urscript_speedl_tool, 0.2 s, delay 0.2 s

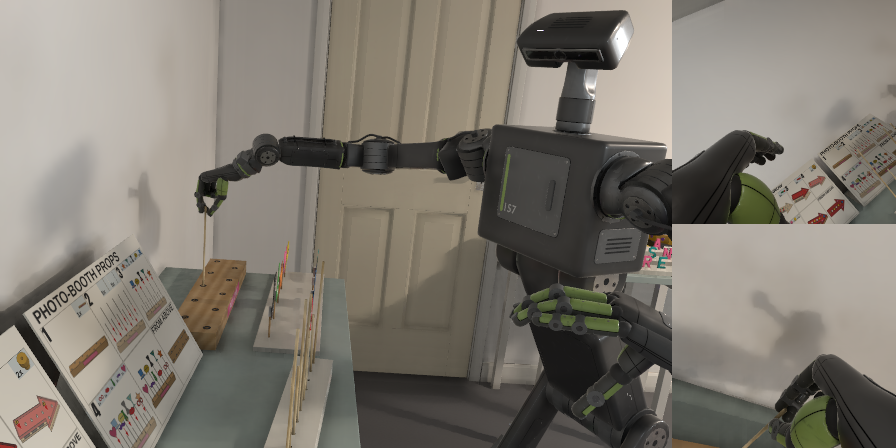R -309 356 1470, -23 97 -5, -95 -22 22, 4, tips 15 33 124, 16 56 126, 4 49 121, -10 40 66, -22 38 59. L 246 264 551, -74 62 28, 58 79 -21, 96, tips 15 12 123, 21 -106 124, 4 -106 125, -13 -107 122, -28 -104 102. Base. Camera 1371, 2 24 97, 100 -8 0

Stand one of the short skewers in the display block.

speedl(in_tool([0.043, -0.014, -0.092, 0.00, 0.00, 0.00]), a=5) # right
rq_move(242) # right
set_thumb([0.000, 0.000, 0.000]) # right
set_index([0.000, 0.000, 0.000]) # right
set_middle([0.000, 0.000, 0.000]) # right
set_ring([0.000, 0.000, 0.000]) # right
set_little([0.000, 0.000, 0.000]) # right
speedl(in_tool([0.000, 0.000, 0.000, 0.00, 0.00, 0.00]), a=5) # left
rq_move(0) # left
set_thumb([0.000, 0.000, 0.000]) # left
set_index([0.000, 0.000, 0.000]) # left
set_middle([0.000, 0.000, 0.000]) # left
set_ring([0.000, 0.000, 0.000]) # left
set_little([0.000, 0.000, 0.000]) # left
set_base([0.000, 0.000, 0.00])
